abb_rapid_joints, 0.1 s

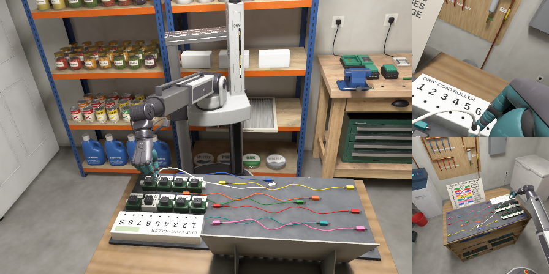R joints 25 105 218 18 -68 -2, 791 -258 164, 10 25 -96, 95 -32 2, 0, tips 15 41 121, 16 62 122, 7 33 71, -8 28 64, -17 31 56. Torso joints 555. Base. Camera 1762 -113 925, -84 4 -54, 9 99 -7
MoveAbsJ [25.2,104.6,217.7,18.0,-67.9,-2.4], vmax, fine, tool0;
g_MoveTo 0.0;
Set_thumb [15.4,41.3,121.1];
Set_index [15.7,62.5,122.2];
Set_middle [6.8,32.9,71.1];
Set_ring [-7.8,28.5,64.2];
Set_little [-17.0,30.8,56.5];
Set_torso [555.3];
Set_base [0.0,0.0,0.0];

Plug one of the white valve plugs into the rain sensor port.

MoveAbsJ [30.5,101.4,229.3,29.2,-67.3,-5.2], vmax, fine, tool0;
g_MoveTo 0.4;
Set_thumb [20.4,72.6,102.1];
Set_index [22.4,27.5,106.5];
Set_middle [6.7,32.7,70.8];
Set_ring [-8.0,28.4,63.3];
Set_little [-16.1,30.9,57.9];
Set_base [-0.1,-0.2,0.0];
